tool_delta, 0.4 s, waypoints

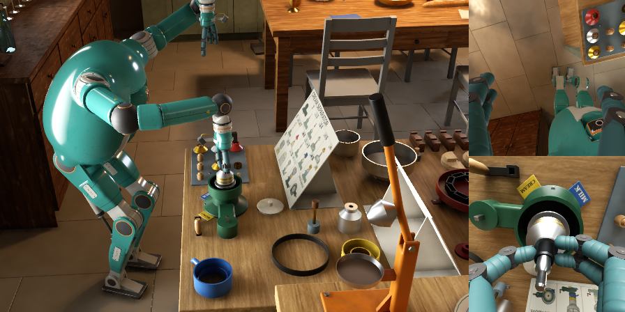R -48 982 1563, 2 100 -6, -19 7 98, 20, tips 0 -21 130, 12 17 131, -12 16 131. L -117 756 2147, 0 100 0, -24 0 -97, 126, tips 0 75 145, 12 -74 147, -12 -74 147. Base. Camera 1871, -1 51 86, 100 2 0

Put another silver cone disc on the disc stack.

R498500489498500500512t500493500i500507500m500509500 L500500500500500500500 B500500500
